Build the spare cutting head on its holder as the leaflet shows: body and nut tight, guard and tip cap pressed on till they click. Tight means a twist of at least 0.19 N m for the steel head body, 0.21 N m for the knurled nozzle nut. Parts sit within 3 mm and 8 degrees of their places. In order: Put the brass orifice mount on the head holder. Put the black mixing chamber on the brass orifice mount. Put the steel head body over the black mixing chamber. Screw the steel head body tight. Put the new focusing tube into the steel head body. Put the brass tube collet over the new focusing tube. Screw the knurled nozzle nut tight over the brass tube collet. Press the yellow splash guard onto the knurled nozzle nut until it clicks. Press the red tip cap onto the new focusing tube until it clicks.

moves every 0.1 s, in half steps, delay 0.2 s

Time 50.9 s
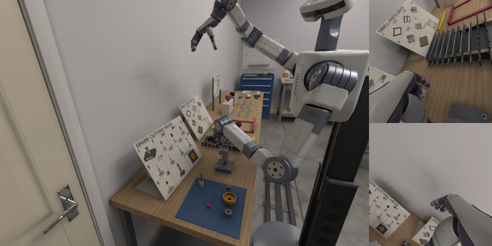C522 R526497495500600500407500537096t515488623i521606624m504606625r487607622l472604602e601485541 L542634481500600500528500404059t512505624i515405625m506457574r490459566l478461560e585606387

L502500499t503495501
hold
L503500501t503496501
L506502504t503497500
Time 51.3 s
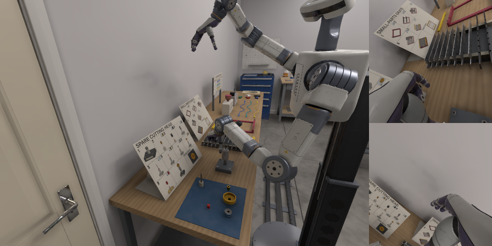C522 R527497495500600500407500537096t515488623i521606624m504606625r487607622l472604602e601485541 L542634482500600500528500404055t512501624i515405625m506457574r490459566l478461560e585606389

L510502507t504497500
L512502508
L512502508
L511500506t503500500
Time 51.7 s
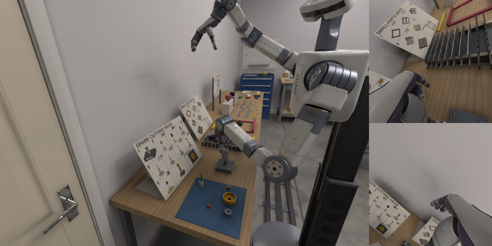C522 R527497495500600500407500537096t515488623i521606624m504606625r487607622l472604602e601485541 L544634483500600500528500404053t514499624i515405625m506457574r490459566l478461560e586607389

L511500504
L512500503t504501500
L514500503
L517500504t506502500
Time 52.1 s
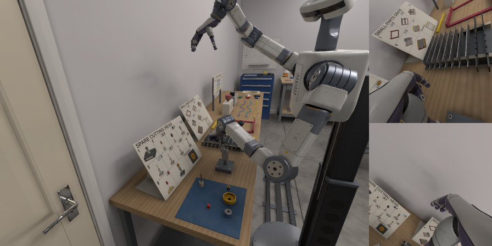C522 R526497495500600500407500537096t515488623i521606624m504606625r487607622l472604602e601485541 L546634484500600500528500404052t513498624i515405625m506457574r490459566l478461560e587607390

L516500502
L518500501t508503501
L519500498t510503501
L521500497t511504500
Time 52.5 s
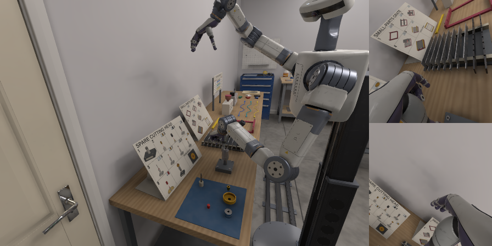C522 R526497495500600500407500537096t515488623i521606624m504606625r487607622l472604602e601485541 L547634484500600500528500404052t510498624i515405625m506457574r490459566l478461560e588608390

L522502495t514505500
L522502495t516507500
L501500502500500500500t518508500
L499500503500498500500t520510499
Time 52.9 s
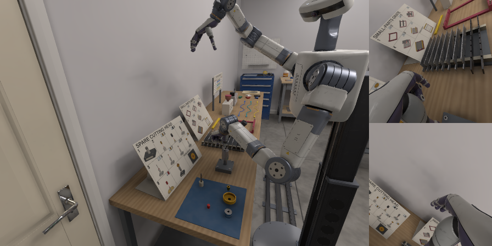C522 R526497495500600500407500537096t515488623i521606624m504606625r487607622l472604602e601485541 L549634484499600500527500404050t507495625i515405625m506457574r490459566l478461560e589608389

Lt519509498
hold
Lt517509498
hold
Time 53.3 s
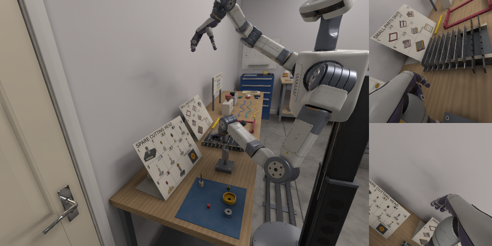C522 R526497495500600500407500537096t515488623i521606624m504606625r487607622l472604602e601485541 L548634484499600500527501404052t513498625i515405625m506457574r490459566l478461560e588608389

L511498500499496498500t517509498
L503494501
L495484504
L492470506501496497500
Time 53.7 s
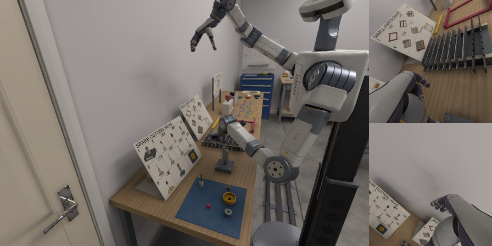C522 R526497495500600500407500537096t515488623i521606624m504606625r487607622l472604602e601485541 L548634484499600500527500404054t514500624i515405625m506457574r490459566l478461560e588608390

L491456504
L493448494499498498500
L487446480500502500500t491496501
L469462450501506497500t487494502
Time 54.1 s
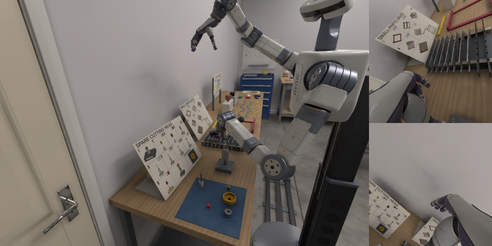C522 R527497495500600500407500537096t515488623i521606624m504606625r487607622l472604602e601485541 L546628485500600500528500404061t529507623i515405625m506457574r490459566l478461560e585607392

L455484423501512497500t487494501
L450500411503516497500
L452510410505518496500e492480432
L451514408505520496500e496478436
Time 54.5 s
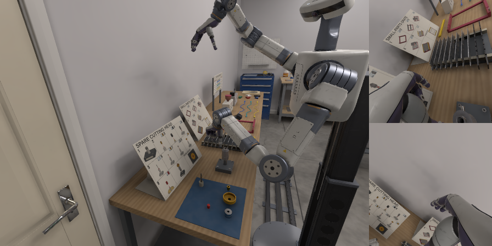C522 R526497495500600500407500537096t515488623i521606624m504606625r487607622l472604602e601485541 L539621474501600501522501402056t517502624i515405625m506457574r490459566l478461560e580603385

L452516412503520497500
L451516412503520497500
L451518412504520494500
L451516412504518494500
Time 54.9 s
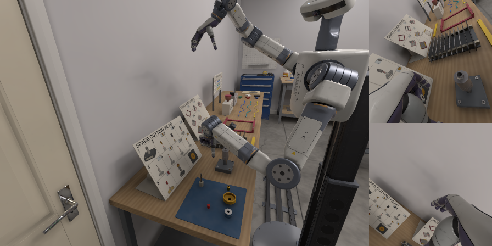C522 R527497495500600500407500537096t515488623i521606624m504606625r487607622l472604602e601484541 L529624454504600504508504400055t515501624i515405625m506457574r490459566l478461560e579598371

L452520412503518497500
L459528422501516497500
L466534436501512497500
L479540461
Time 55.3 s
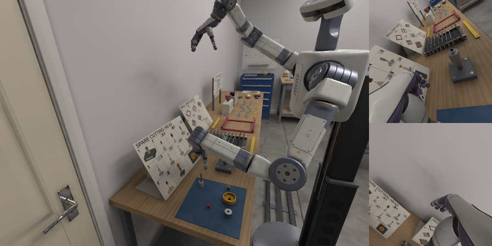C522 R527497495500600500407500537096t515488623i521606624m504606625r487607622l472604602e601485541 L519628436508600506494506400055t515501624i515405625m506457574r490459566l478461560e576593363

L490538482500504500500
L498524495
hold
hold
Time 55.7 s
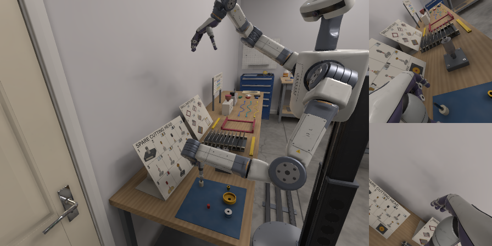C522 R527497495500600500407500537096t515488623i521606624m504606625r487607622l472604602e601485541 L515636429510599506489507401055t515501624i515405625m506457574r490459566l478461560e575591362

L498520505t500496500i500504500
L495540509t500486500i500513500
L497544508t500486500i500513500
L497534503t500487500i500513500
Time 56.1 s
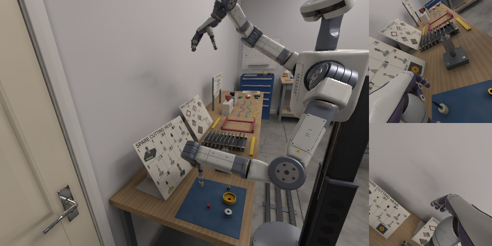C522 R527497495500600500407500537096t515488623i521606624m504606625r487607622l472604602e601484541 L515639429509599506489507401052t515499624i515408625m506457574r490459566l478461560e575592363

L498520501t500489500i500512500
Lt500490500i500512500
Lt500491500i500512500
Lt500492500i500504500
